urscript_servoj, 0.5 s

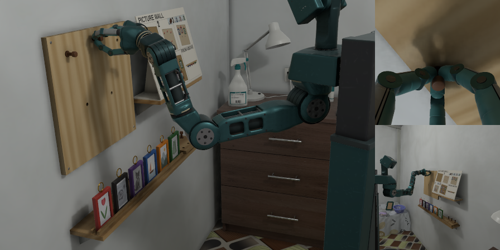R joints -60 75 88 -74 -67 -98, 539 437 1311, 89 46 -1, -40 77 -50, 3, tips 0 -10 151, 9 5 152, -8 5 152. Torso joints 455. Base. Camera -629 1132 1473, 71 -63 -32, -67 -74 -4
servoj([-1.0444, 1.3174, 1.5391, -1.3001, -1.1637, -1.7047])
rq_move(249)
set_thumb([0.000, -0.010, 0.151])
set_index([0.009, 0.005, 0.152])
set_middle([-0.008, 0.005, 0.152])
set_torso([0.455])
set_base([0.000, 0.000, 0.0000])

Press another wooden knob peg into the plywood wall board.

servoj([-1.0475, 1.3160, 1.5456, -1.3010, -1.1660, -1.7099])
rq_move(237)
set_thumb([0.000, -0.014, 0.150])
set_index([0.013, 0.007, 0.151])
set_middle([-0.012, 0.007, 0.151])
set_base([0.000, 0.000, -0.0007])
